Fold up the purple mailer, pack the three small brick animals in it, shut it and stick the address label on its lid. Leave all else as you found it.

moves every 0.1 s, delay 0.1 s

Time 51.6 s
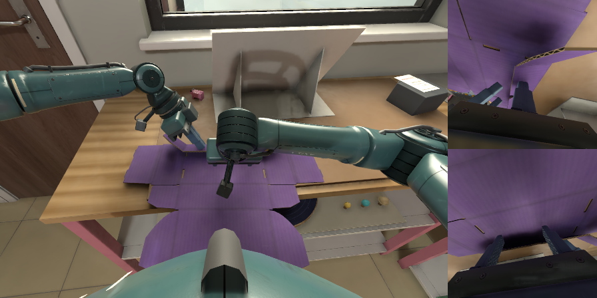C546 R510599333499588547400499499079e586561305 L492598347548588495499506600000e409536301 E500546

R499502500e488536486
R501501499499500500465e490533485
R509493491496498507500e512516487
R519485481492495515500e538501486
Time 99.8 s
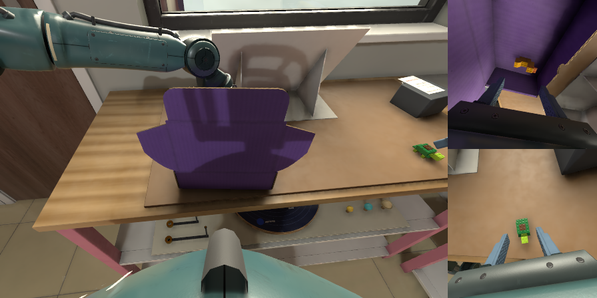C546 R648589343485588544594500533056e640537245 L521584339547588499499501600072e430517306 E500546

L486492515488473498500
L484499518486468498500
L483501518485466497500e493494496
L482502519485465497500e493493495
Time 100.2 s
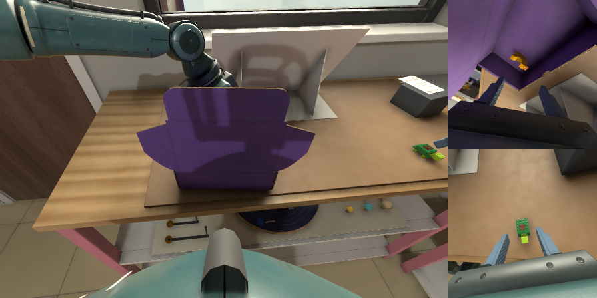C546 R648589343485588544594500533056e640537245 L515578345549587503463518591072e426513304 E500546

L482501520486466497500e494495496
L482502520486466496500e494496496
L481501519486466495500e495494496
L481501520486466495500e492501497
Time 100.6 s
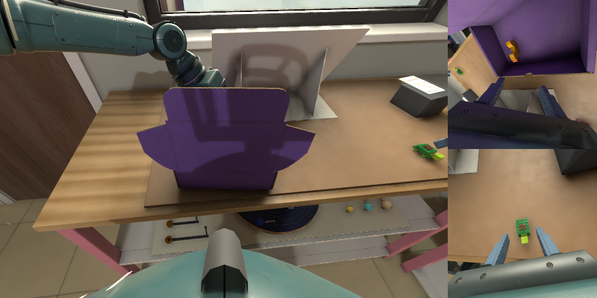C546 R648589343485588544594500533056e640537245 L506579354551586511422540549072e423511302 E500546

L482501520486465494500e491504498
L482502520486465494500e493503498
L481501520486465493500e493503498
L481501520487466492500
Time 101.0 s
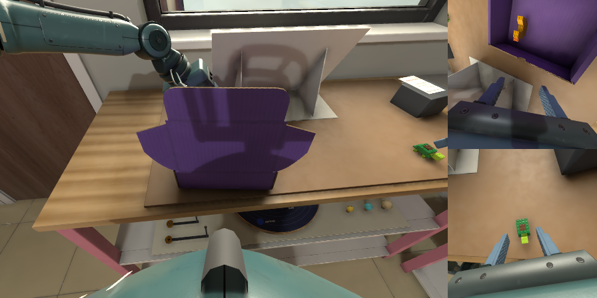C546 R648589343485588544594500533056e640537245 L498579363550584519415552494072e420511301 E500546

L481502520487466492500e494503499
L480501521487465492500e495503499
L481502521488466491500e494505499
L481501522489466490500e496503499
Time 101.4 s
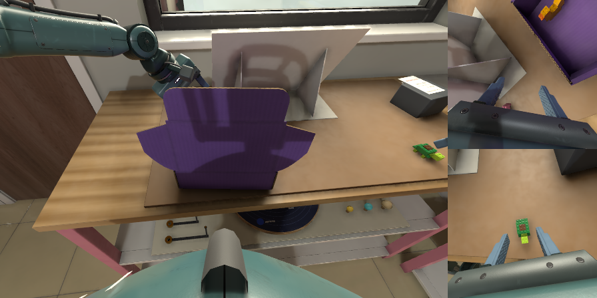C546 R648589343485588544594500533056e640537245 L491580371549583528434556450072e417513300 E500546

L481501522489465489500e496505500
L486500524489465487500e501504502
L492500527490467486500e507504505
R500500500 L496499530491467486500e511506507
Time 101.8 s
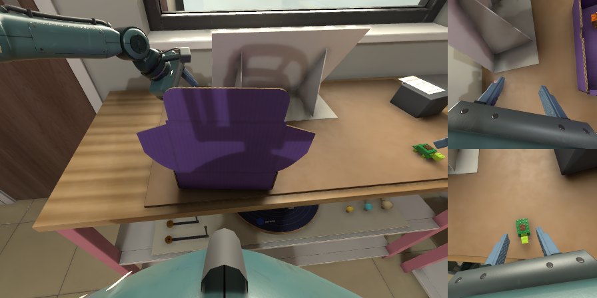C546 R648589343485588544594500533056e641537245 L483580382546580540486551415072e416515300 E500546

L496500530492466485500e513504507
L496500530492466484500e515503507
L496498531493467483500e516505508
L496499531494468482500
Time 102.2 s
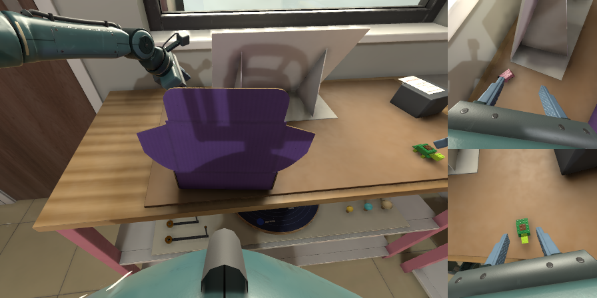C546 R648589343485588544594500533056e640537245 L481580396541575552540536416072e422517303 E500546

L496500530494468481500
L496499530495469480500
L496501528495471481500
L497511521497478485500
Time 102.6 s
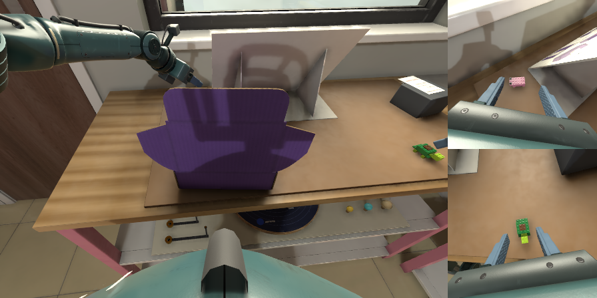C546 R648589343485588544594500533056e640537245 L479580409535569563581512443072e430520307 E500546

L498521513498486491500
L499522507499493496500
L500519503
L500512500
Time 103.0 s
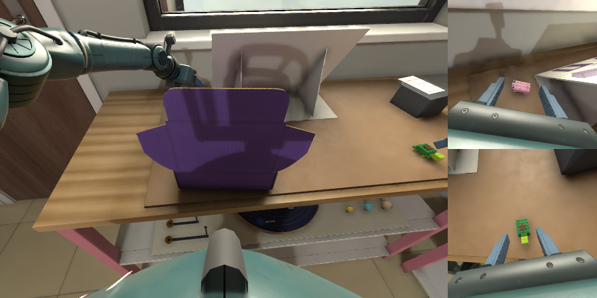C546 R648589343485588544594500533056e640537245 L478588414531567567591499459072e438524309 E500546

hold
hold
hold
R500504501 L501506502
R499509503500501500500 L503513504
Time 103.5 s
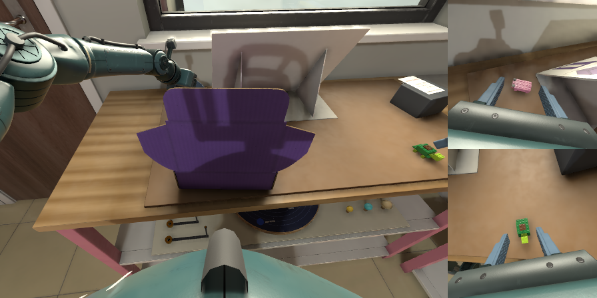C546 R648589343485588544594500533056e640537245 L478590414531567567591500459072e438526310 E500546

R499515505 L506520506
R498519506500502500500 L506523508
R498521506 L505522507
R499520505500502500500 L503516506501500500460
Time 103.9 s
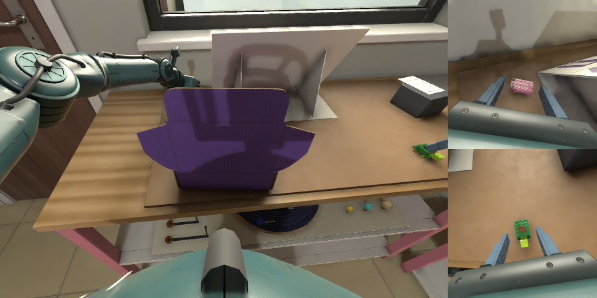C546 R647595345485588545595500531056e640537247 L480598416531567567591500459072e442536311 E500546

R500516504 L502507503501500500460
R499511503500501500500 L501502501500500500460
R499506502 L500499500500500500460
L500500500500500500460
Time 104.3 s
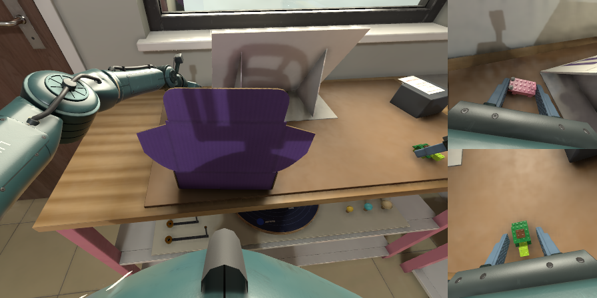C546 R647602347486588545596500529056e640538249 L481602418531567568591500459048e446542311 E500546

L500500500500500500490
R500499500500500500460 L501500500500500500490
R500499500500500500460 L500500500500500500490
R500500500500500500460 L500500500
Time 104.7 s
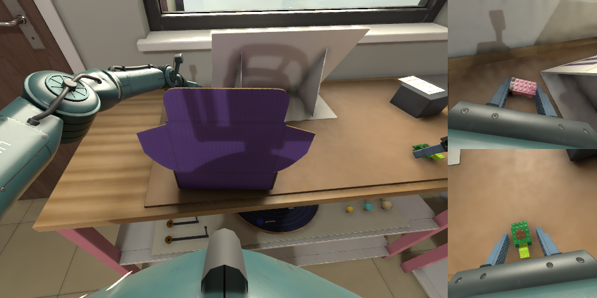C546 R646603347486588545596500529055e640538250 L481602418531567568591500459047e446542311 E500546

R500500500500500500460
R500500500500500500463
hold
hold
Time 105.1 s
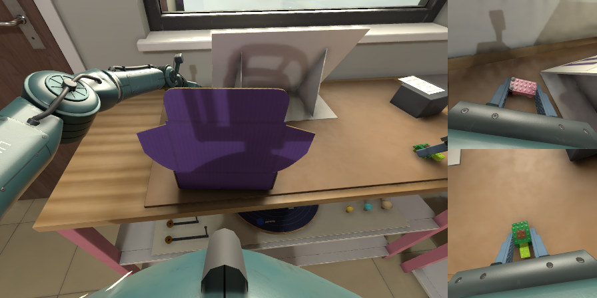C546 R646603347486588545596500529031e640538250 L481602418531567568591500459047e446542311 E500546

hold
L500490500
L500477500
L499463500
L500457498
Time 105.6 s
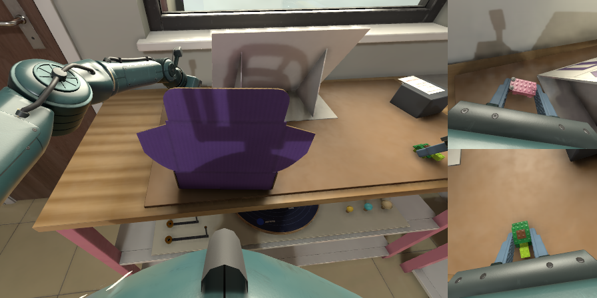C546 R646603347486588545596500529031e640538250 L481597418531567568591500459047e444538311 E500546

L501457492499503501500
L503464482499507501500
L504478465499513502500
L507492448498519503500
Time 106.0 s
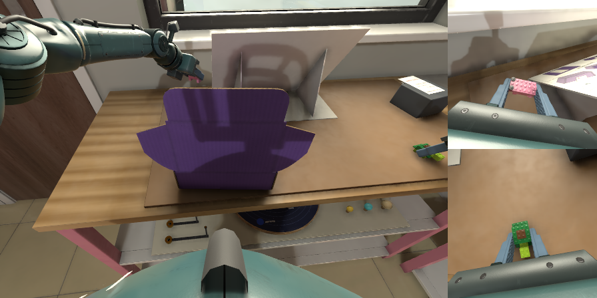C546 R646603347486588545596500529031e639538250 L482578412534568565588501452047e438523309 E500546

L510499438497523503500
L513501435497525504500
L519502437497526504500
L526501438497526504500
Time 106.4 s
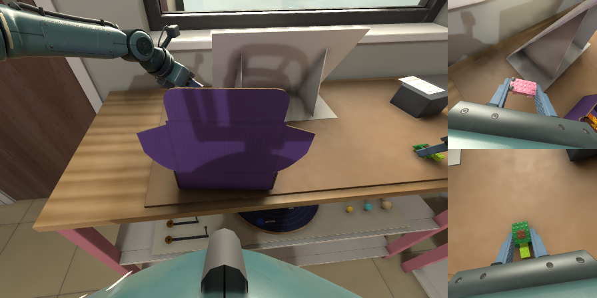C546 R646603347486588545596500529031e640538250 L487577386550572548567504426047e420513301 E500546

L531501440497525504500e490498494
L533501441497525504500e497497497
L534501441496525504500e502498500
Re500496501 L534501441496525504500e506499503
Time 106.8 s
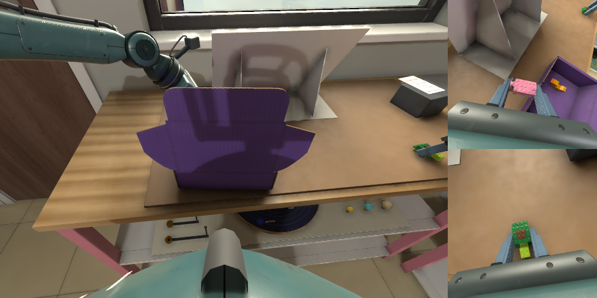C546 R646602347486588545596500529031e640538250 L500577360559577525535503406047e414511298 E500546

L532504445497524504500e509501505
L528510450498522503500e511504507
L518527466498515502500e512512510
L509544484499507501500
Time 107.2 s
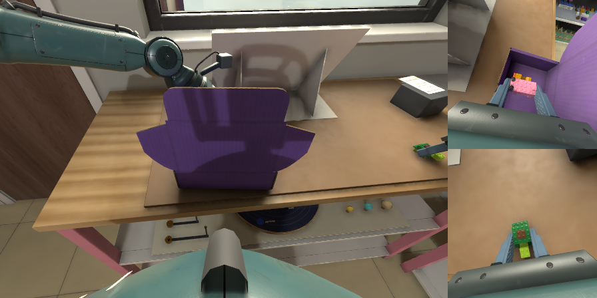C546 R646602347486588545596500529031e639537250 L513580337559581502502501400047e418511300 E500546

L503547496499502500500
L500539500
L500525501
L500514500501500500513
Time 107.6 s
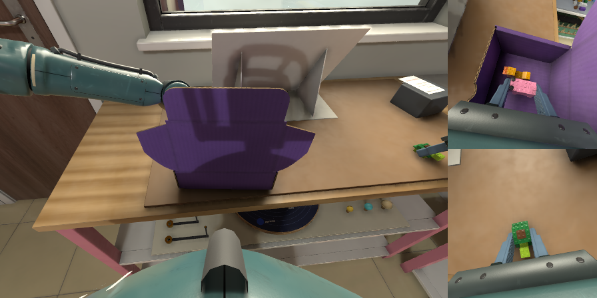C546 R647602347486588545596500529031e640537250 L514598335559581498498499400047e421521304 E500546

L499506500
L499502500
hold
hold
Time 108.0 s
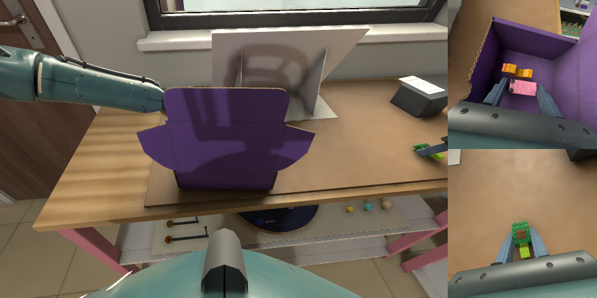C546 R647602347486588545596500529031e640537250 L514601335559581499498500400060e421523305 E500546

hold
R500490500 L500489500
R499479500 L500477501500500500480
R493469500500498500500 L499465508e498484495
R483468500500496500500 L498459517e498485495
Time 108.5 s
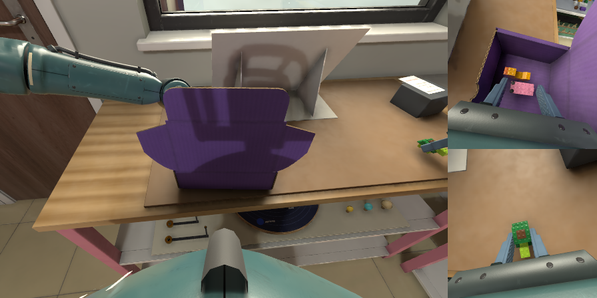C546 R646596347486588545596500529031e640537249 L514594335559581499498500400055e420520304 E500546

R465474500500492500500 L497456530e503491499
R449484500499488500500 L494459540500501500500e508497502
R442489500499486500500 L490466537504505500500e506499502
R439491500500485500500 L486473528511510499500e498499499
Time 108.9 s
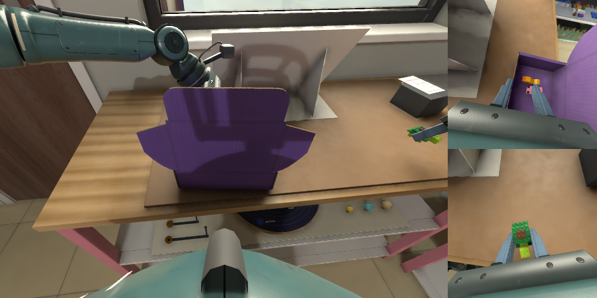C546 R629586346481589542591500542031e640535247 L512576350558581499497501400040e422516303 E500546

R438490499500485501500 L480483512519517499500
R438491499500484501500 L474491500526523499500
R438491499500485500500 L472494493529525499500
R438491499500485500500e493491522 L473495491529526499500
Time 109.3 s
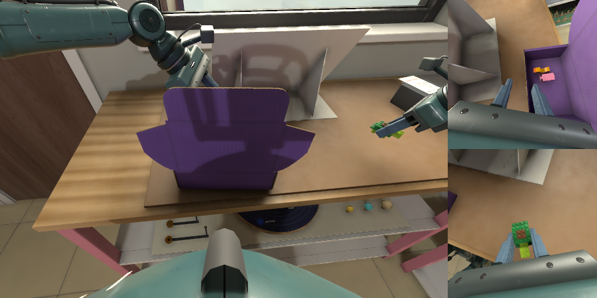C546 R602582346471588537578500562031e639534252 L502569354560579508470532410040e415517300 E500546

R439490499500485501500e491488525 L473495491529527499500
R440490499500485501500 L473495492529527499500
R439492498500485500500 L474494492529527499500
R438494497500485500500 L474494491529526500500e472516477
